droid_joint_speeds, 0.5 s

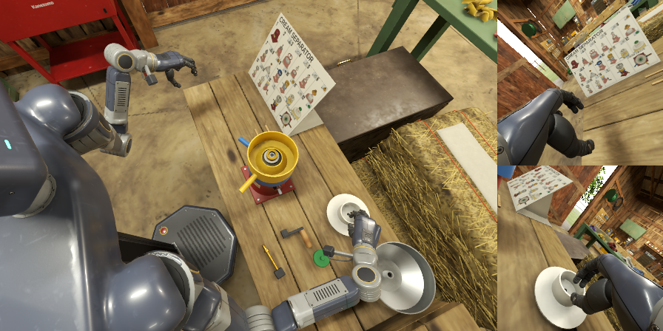R joints 67 43 -56 66 85 -56 -63, 586 -371 76, 34 20 -92, 80 46 39, 16, tips 15 31 124, 23 62 126, 6 62 125, -10 40 66, -22 39 60. L joints 85 31 -43 119 49 -88 -14, 423 397 218, 26 0 -96, -96 0 -26, 60, tips 15 -9 124, 23 -84 126, 7 -84 125, -10 -40 66, -21 -39 59. Torso joints 537. Base. Camera 229 -263 864, 23 32 -92, 80 -60 -1

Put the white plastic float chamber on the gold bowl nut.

[0.02, 0.02, -0.04, -0.04, 0.08, 0.03, -0.05, 0.83, 0.000, 0.000, 0.000, 0.000, 0.000, 0.000, 0.000, 0.000, 0.000, 0.000, 0.000, 0.000, 0.000, 0.000, 0.000, 0.00, 0.01, 0.00, 0.00, 0.00, -0.01, 0.01, 0.37, 0.000, 0.000, 0.000, 0.000, 0.000, 0.000, 0.000, 0.000, 0.000, 0.000, 0.000, 0.000, 0.000, 0.000, 0.000, -0.003, 0.000, 0.000, 0.000]
